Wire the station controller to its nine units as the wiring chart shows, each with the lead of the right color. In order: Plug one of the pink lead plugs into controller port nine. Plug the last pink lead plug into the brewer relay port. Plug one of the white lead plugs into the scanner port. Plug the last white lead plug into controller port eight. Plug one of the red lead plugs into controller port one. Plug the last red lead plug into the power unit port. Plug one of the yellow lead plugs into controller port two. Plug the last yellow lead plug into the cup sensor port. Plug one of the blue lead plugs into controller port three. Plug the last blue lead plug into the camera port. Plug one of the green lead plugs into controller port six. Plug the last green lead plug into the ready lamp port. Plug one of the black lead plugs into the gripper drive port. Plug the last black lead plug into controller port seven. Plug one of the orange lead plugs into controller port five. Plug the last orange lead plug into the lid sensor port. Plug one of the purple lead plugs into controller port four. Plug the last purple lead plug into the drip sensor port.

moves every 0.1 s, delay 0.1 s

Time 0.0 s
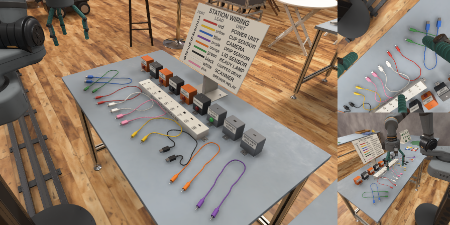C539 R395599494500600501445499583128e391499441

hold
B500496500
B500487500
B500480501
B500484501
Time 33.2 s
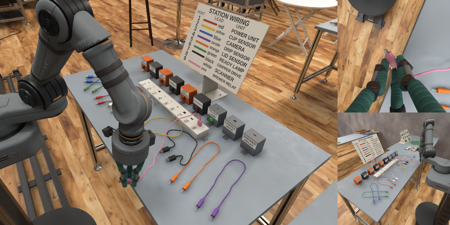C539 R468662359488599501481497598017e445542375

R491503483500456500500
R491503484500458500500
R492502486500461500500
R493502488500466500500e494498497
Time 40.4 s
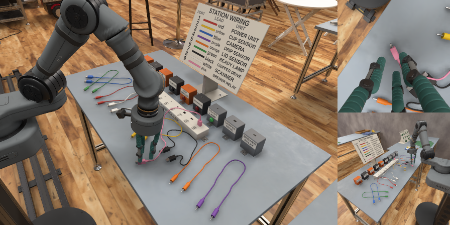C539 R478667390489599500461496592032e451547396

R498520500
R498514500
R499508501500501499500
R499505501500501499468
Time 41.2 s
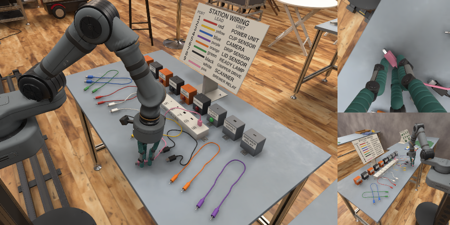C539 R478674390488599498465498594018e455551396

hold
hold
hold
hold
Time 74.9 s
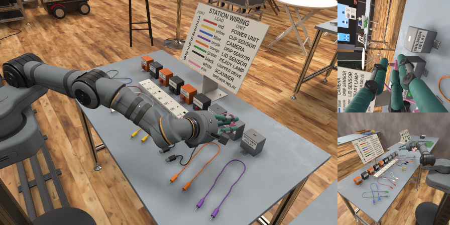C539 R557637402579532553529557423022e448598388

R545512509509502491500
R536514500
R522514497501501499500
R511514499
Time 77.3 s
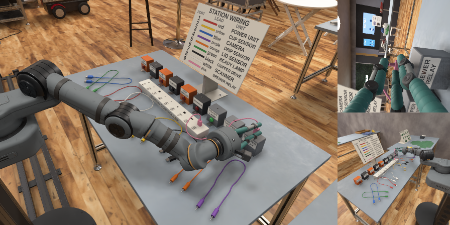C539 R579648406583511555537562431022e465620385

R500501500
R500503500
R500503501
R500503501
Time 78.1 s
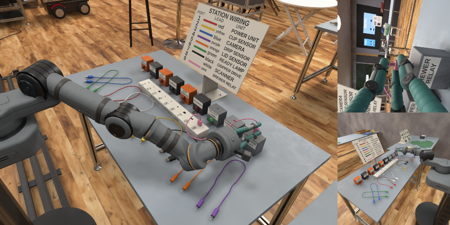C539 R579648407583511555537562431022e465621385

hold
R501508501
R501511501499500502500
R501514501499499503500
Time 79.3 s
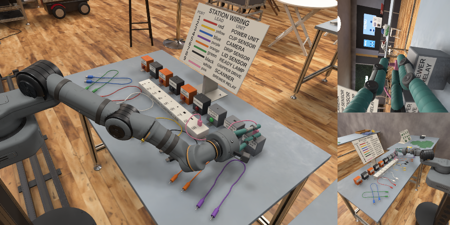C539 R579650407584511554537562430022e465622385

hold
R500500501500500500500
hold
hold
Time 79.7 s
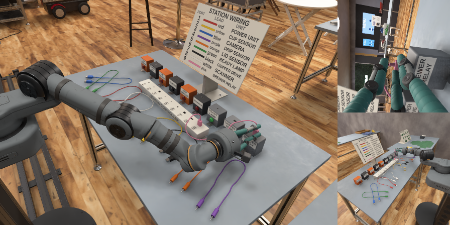C539 R579650407583511555537562431022e465622384

R500500501500499500512
hold
R500500500500500500500
hold
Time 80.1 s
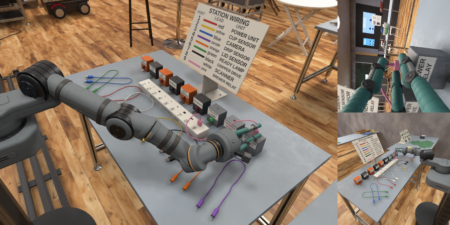C539 R579650407583511555537562431034e465622384

R498500498
R490498493
R480495486500500500511
R469488479e474494497
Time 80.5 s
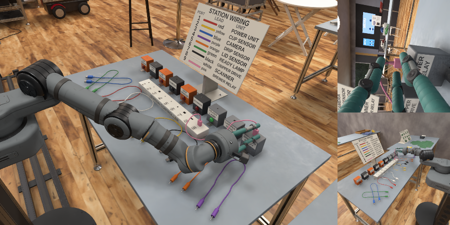C539 R575649404583511555537562431035e462620384

R460482473
R455476470
R453473474499497499500
R454472494493491496500
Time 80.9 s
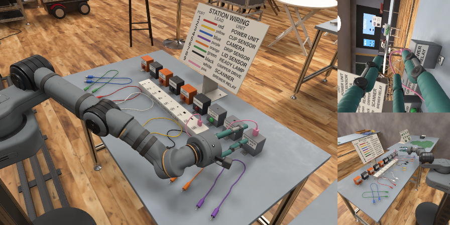C539 R556640393583512555538561430045e447614382

R459474517486485492500e478487500
R473480542481480489500
R486488557478478488500
R494494564478477488500
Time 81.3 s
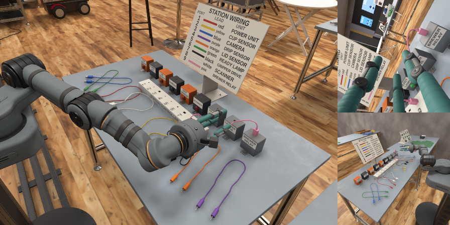C539 R544632404572516568558539429045e441610383

R496496565478478488500e519485522
R496496564478478488500
R494496564479478488500
R491498561479477487500
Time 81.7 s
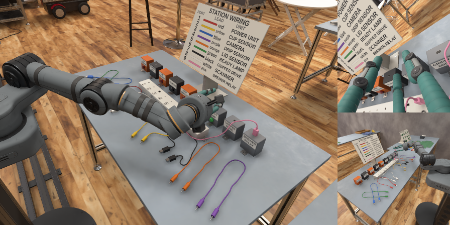C539 R542630432551531580583505445045e449604393

R486497559480475485500
R481498555482474483500
R476499551484473482500e511486525
R472499548486471482500
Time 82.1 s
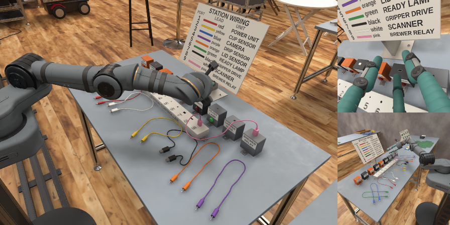C539 R534629460526547584594468488045e457597407

R469501544487471482500
R467502541488470482500
R465501539489469482500
R465502535490469482500
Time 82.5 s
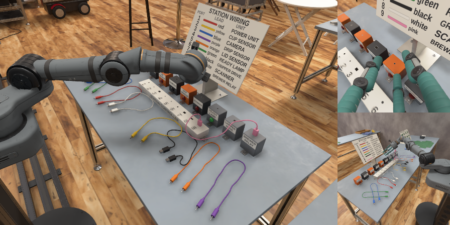C539 R520630478504559580576446536045e459592419

R464502533490469481500
R463503529492468481500e496492527
R461504526493466482500e497494527
R462505521494465482500
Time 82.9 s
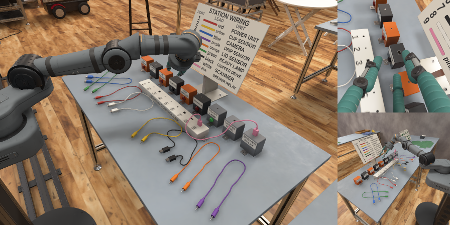C539 R506631490488570571539438568045e457589428

R461506518495465483500
R459507513496464484500
R458506511497463484500
R459507507498463484500
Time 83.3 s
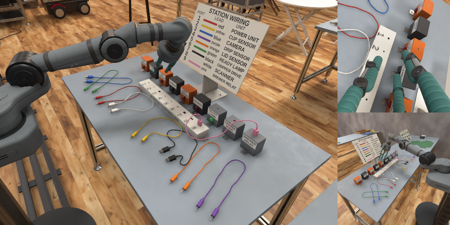C539 R489634497474579555483440578045e453584439

R460508504499462485500
R461508502499462486500
R462509499499461486500e474488519
R463510497500461487500e473490517
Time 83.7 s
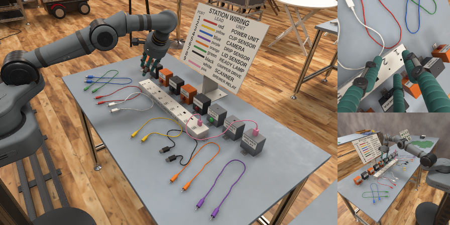C539 R472637499468587537431451554045e443578448

R464510495501461488500e470490514
R465510493501460488500
R466511491500459488500
R467512489500459489500
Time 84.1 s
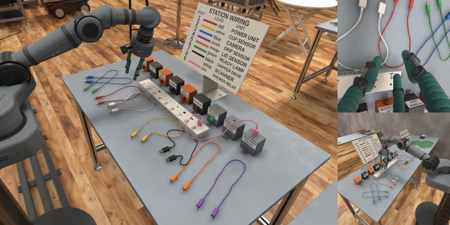C539 R455642497470594517405470495045e426572456

R468513488501459490500
R469513486501458491500e463490504
R470512486501459491500e461491501
R473511487501462492500e463491498
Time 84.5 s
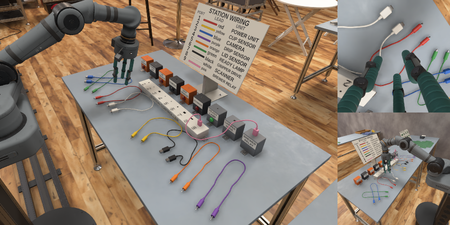C539 R443647492477597504418483445045e414568457

R476510488500466493500
R482508491500473494500
R487506494500481496500
R493503496500490498500
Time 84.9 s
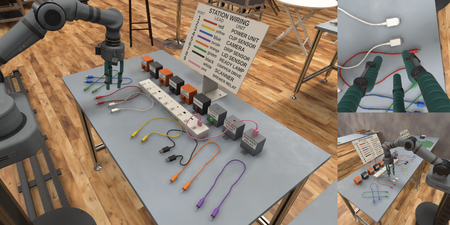C539 R433651488487599497450491414045e399564456

hold
hold
hold
hold
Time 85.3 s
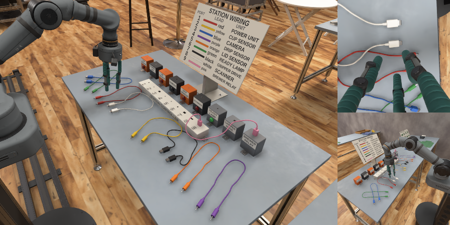C539 R432652487488599497455492411045e396563455

hold
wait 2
R502511496500498500494
R505523492500495500500
R507531490499493500500
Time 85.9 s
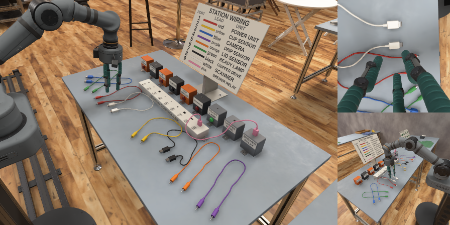C539 R433657485488599496458491410039e398565455

R507532490500494499500
R504529492500496499500
R500524495500497500500
R499519498
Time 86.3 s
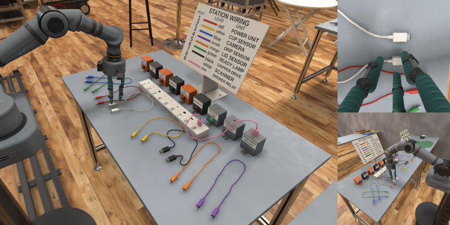C539 R435669482489599494464491407039e401571455

R499514499
R499508500
R499503501500500499461e497507498
R499502501e496505499
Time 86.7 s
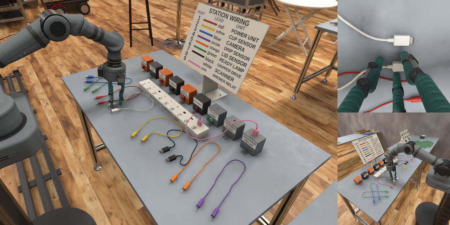C539 R435673482489599494465491407037e400574455

hold
hold
hold
hold
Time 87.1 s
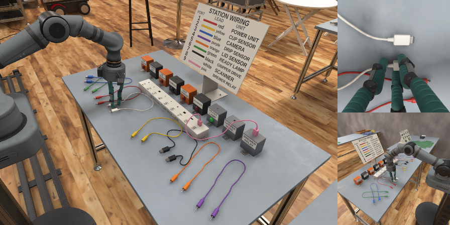C539 R435673482489599494465491407023e400574455

hold
hold
hold
hold
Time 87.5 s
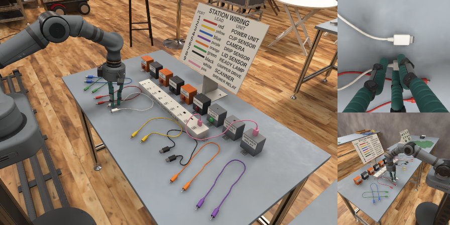C539 R434673482489599494465491407023e400574455

R502491501
R504480502
R506468504
R507461504
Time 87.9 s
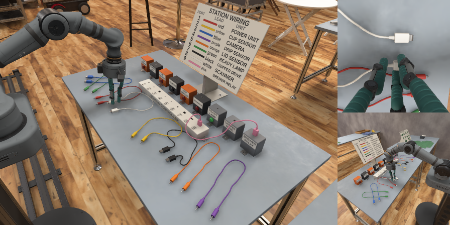C539 R436667483489599494465491407023e400572455

R506464504
R504474503
R502486502
R501495501
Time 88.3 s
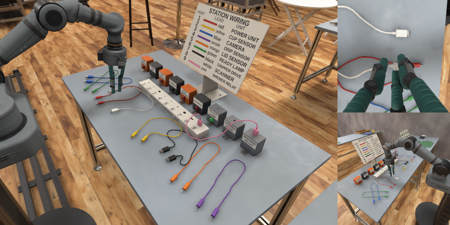C539 R438654484490599494465491407022e400564455

hold
hold
hold
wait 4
Re504490502
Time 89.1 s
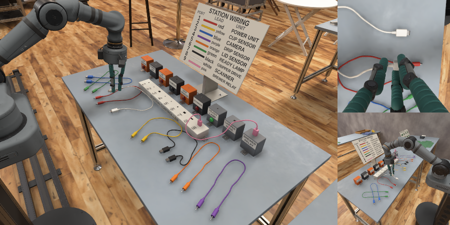C539 R438653484489599494465491407022e400563455

Re507480503
Re507479502
Re508484502
R500499501e507485501
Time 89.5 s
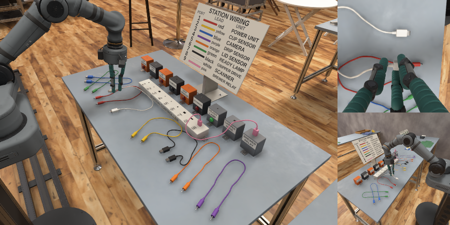C539 R438654484489599494465491407022e403557456

Re508486501
Re509486500
Re510488500
Re510488499
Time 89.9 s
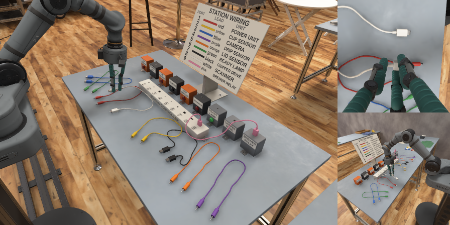C539 R438654484490599494465491407022e406551457

Re510489498
Re510490497
Re510492497
R500499500e511493496
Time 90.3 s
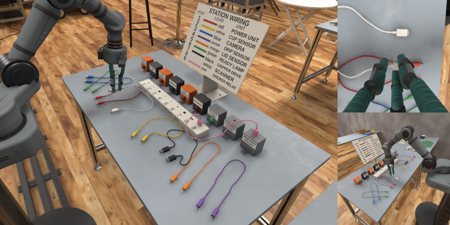C539 R438654484490599494464491407022e410547456

Re511494496
Re511494495
Re511496494
Re511497493
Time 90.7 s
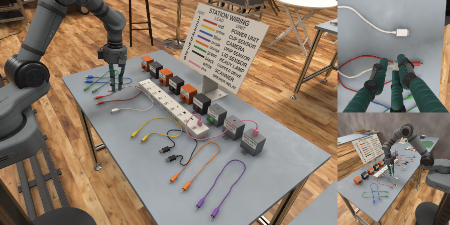C539 R438653484490599494465491407022e416544454

hold
hold
hold
hold
